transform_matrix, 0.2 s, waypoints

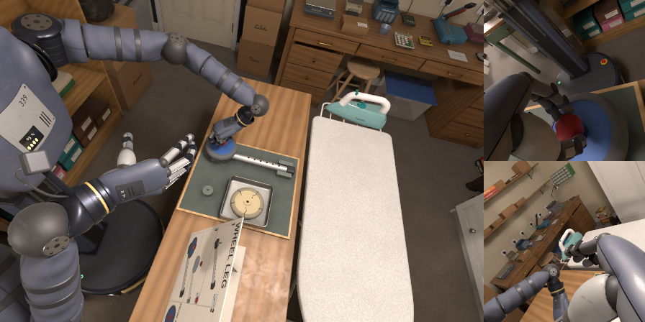R 439 -60 491, -2 96 -27, 100 4 7, 96, tips 15 -12 123, 21 106 124, 4 106 125, -13 107 122, -28 104 102. L 542 253 109, -1 0 -100, 97 24 -1, 27, tips 23 -27 124, 23 -69 126, 5 -68 125, -10 -43 56, -22 -42 51. Camera 576 -346 888, 5 55 -83, 99 8 11
right matrix: -0.075 0.997 -0.022 0.439 0.265 0.041 0.963 -0.060 0.961 0.066 -0.267 0.491; gripper: 0.096; thumb: 0.015 -0.012 0.123; index: 0.021 0.106 0.124; middle: 0.004 0.106 0.125; ring: -0.013 0.107 0.122; little: -0.028 0.104 0.102
left matrix: -0.242 0.970 -0.007 0.542 0.970 0.242 -0.002 0.253 0.000 -0.007 -1.000 0.109; gripper: 0.027; thumb: 0.023 -0.027 0.124; index: 0.023 -0.069 0.126; middle: 0.005 -0.068 0.125; ring: -0.010 -0.043 0.056; little: -0.022 -0.042 0.051

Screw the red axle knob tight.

right matrix: -0.075 0.997 -0.022 0.439 0.266 0.041 0.963 -0.059 0.961 0.066 -0.268 0.491
left matrix: -0.239 0.971 -0.004 0.542 0.971 0.239 0.003 0.254 0.004 -0.003 -1.000 0.108; gripper: 0.012; thumb: 0.015 -0.047 0.117; index: 0.022 -0.058 0.122; middle: 0.006 -0.059 0.121; ring: -0.010 -0.042 0.056; little: -0.021 -0.042 0.051
